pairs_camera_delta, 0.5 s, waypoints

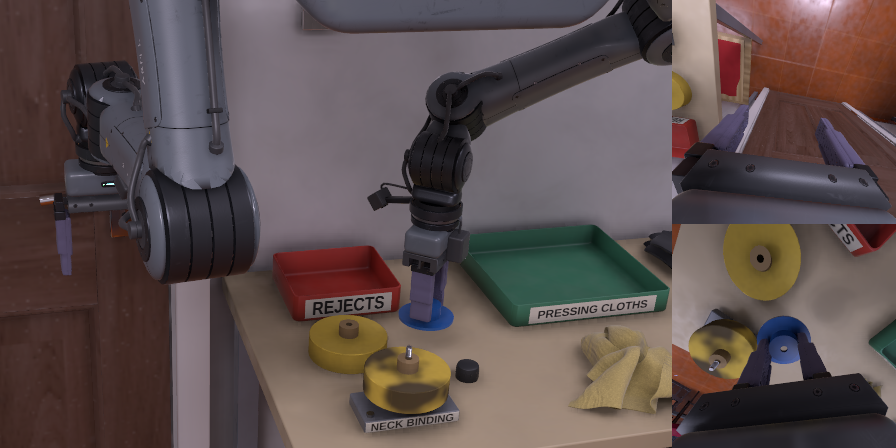R 125 109 1489, -5 91 41, 42 -36 83, 38. L -272 41 1318, -5 91 42, -96 7 -27, 94. Base. Camera 819, 5 -91 -42

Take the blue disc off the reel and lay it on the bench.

R: position x=+17 y=+34 z=+95 rotation rx=+1.0 ry=-12.8 rz=-5.8 grip=-5 | L: position x=-1 y=+0 z=+0 | base forward=+0 left=+0 turn_left=+0.0
